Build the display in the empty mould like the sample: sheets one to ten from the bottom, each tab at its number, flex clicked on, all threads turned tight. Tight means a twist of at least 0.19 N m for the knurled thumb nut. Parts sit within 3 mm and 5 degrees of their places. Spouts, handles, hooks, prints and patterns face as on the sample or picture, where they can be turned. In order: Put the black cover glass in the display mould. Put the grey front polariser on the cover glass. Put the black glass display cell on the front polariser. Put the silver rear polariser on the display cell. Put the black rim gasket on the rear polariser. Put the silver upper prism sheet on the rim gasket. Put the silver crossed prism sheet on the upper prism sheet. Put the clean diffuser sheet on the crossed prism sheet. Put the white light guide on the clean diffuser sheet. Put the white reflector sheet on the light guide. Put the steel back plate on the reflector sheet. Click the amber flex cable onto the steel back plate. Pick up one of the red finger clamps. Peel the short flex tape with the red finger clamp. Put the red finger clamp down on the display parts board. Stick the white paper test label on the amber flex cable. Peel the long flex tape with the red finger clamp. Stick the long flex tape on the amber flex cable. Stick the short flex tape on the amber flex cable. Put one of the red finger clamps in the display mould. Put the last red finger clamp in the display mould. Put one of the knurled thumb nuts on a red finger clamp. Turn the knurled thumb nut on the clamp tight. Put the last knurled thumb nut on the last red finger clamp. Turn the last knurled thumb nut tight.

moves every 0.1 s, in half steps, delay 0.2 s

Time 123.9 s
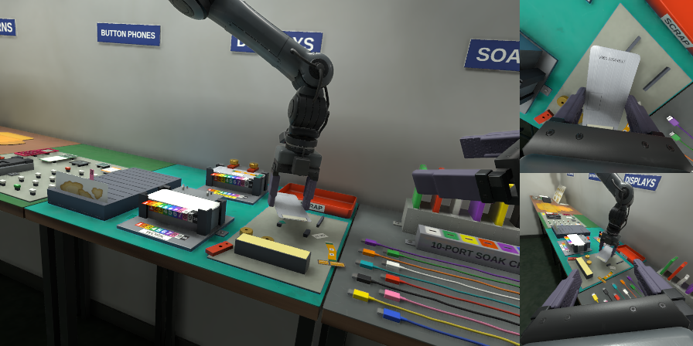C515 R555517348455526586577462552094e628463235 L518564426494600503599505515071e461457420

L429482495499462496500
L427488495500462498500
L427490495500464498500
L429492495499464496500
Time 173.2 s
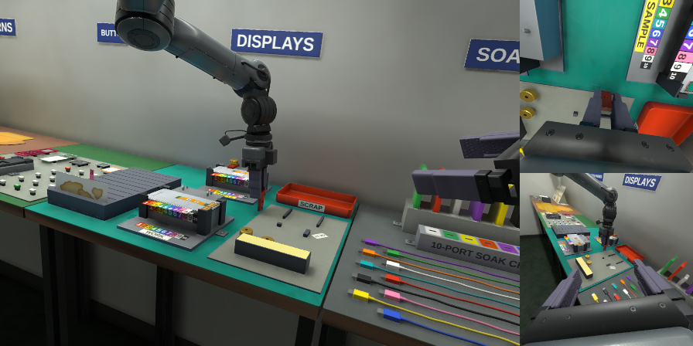C515 R555517348455526586577462552094e628463235 L503569451509600499539498592020e443475408

L497502495
L496502491
L496502491
L496502491
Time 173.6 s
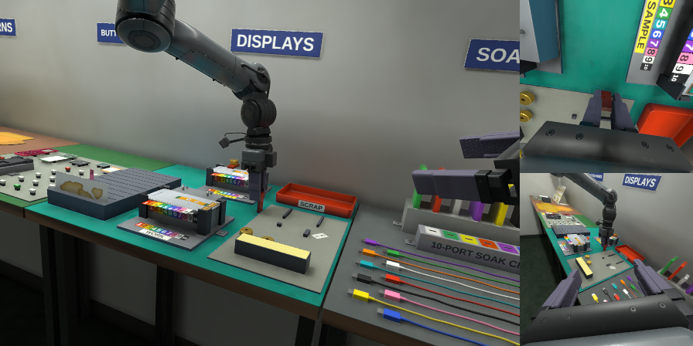C515 R555517348455526586577462552094e628463235 L503570451509600499539497592020e443475408

L498502492
L499502494
hold
hold
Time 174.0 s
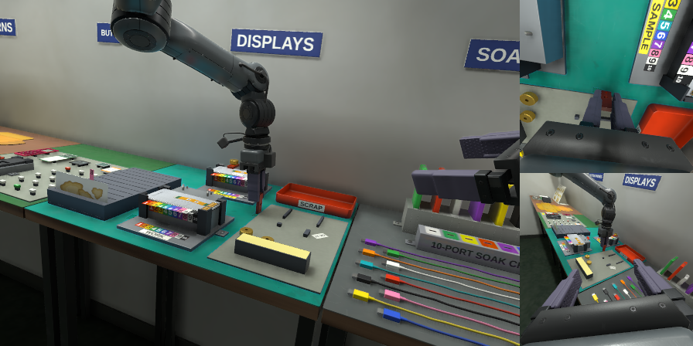C515 R555517348455526586577462552094e628463235 L502570449509600499539497592020e442476408

L495502487
L490502476
L486502468
L487502464
L487502462
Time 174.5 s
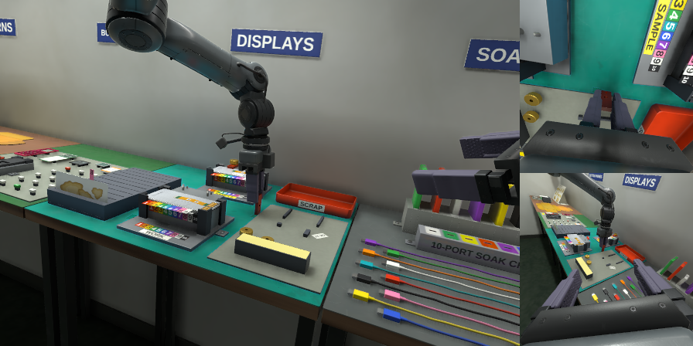C515 R555517348455526586577462552094e628463235 L501570447509600499539497592020e439476406

L485502463
L485502463
L485502463
L484502461
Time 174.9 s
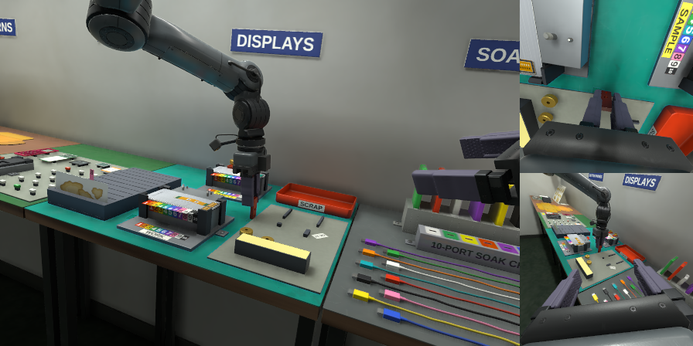C515 R555517348455526586577462552094e628463235 L498570439509600499539497592020e433476403

L484502461e474494488
L487502462
L486502466
L487502470
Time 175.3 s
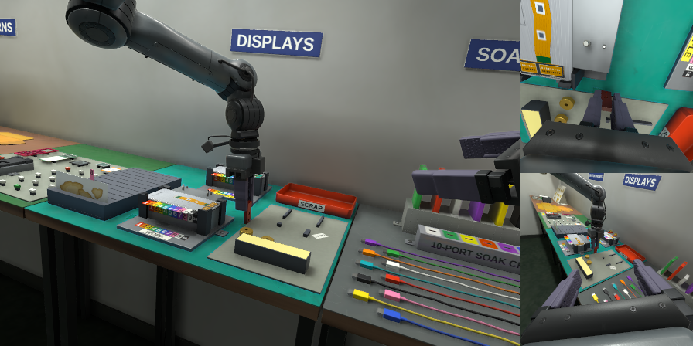C515 R555517348455526586577462552094e628463235 L495570430509600499539497592020e427476400

L490502474
L493502479
L494502485
L496502493
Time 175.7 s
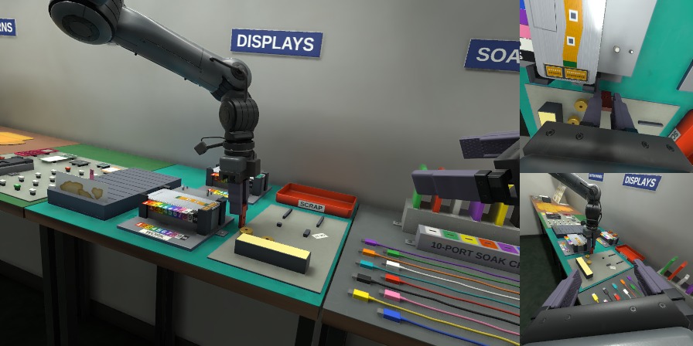C515 R555517348455526586577462552094e628463235 L492570424509600499539497592020e422475397

hold
hold
L495502489
L490502478
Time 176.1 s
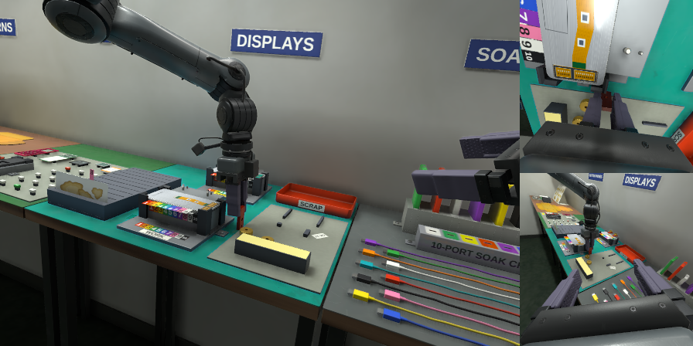C515 R555517348455526586577462552094e628463235 L491570422509600499539497592020e421475397

L486502468
L483502465
L485502463
L485502463
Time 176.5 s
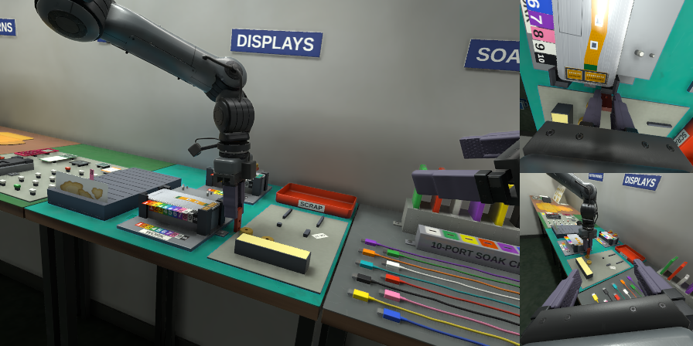C515 R555517348455526586577462552094e628463235 L490570418509600499539497592020e419475395

L485502463
L483502463
L483502463
L483502463
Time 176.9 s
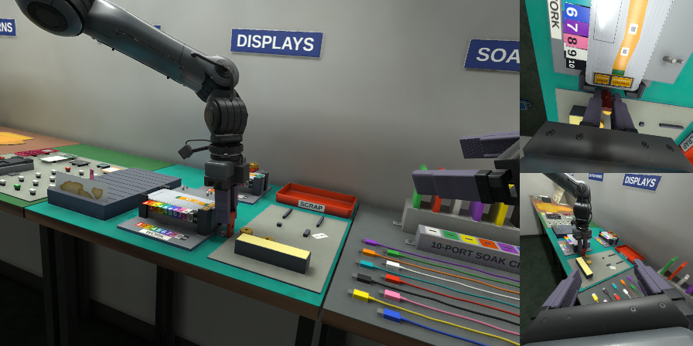C515 R555517348455526586577462552094e628463235 L486570410509600499539497592020e414473391

L485502463
L485502463
L485502464
L483502465
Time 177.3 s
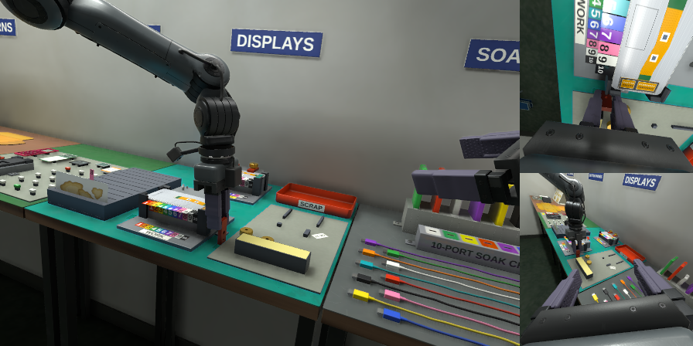C515 R555517348455526586577462552094e628463235 L483570403509600499539497592020e409472387

L485502464
L485502464
L487502470
L488502474
